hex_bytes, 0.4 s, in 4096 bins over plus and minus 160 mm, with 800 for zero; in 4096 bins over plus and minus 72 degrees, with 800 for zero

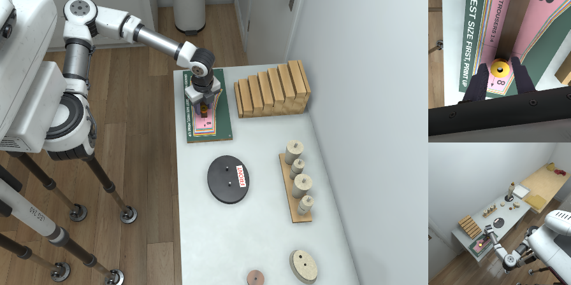R -31 952 725, 0 100 1, 83 0 56, 37. Base. Camera 1010, 1 85 52, 100 -1 0

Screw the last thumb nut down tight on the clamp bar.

8038028028018007C7FE0800800800
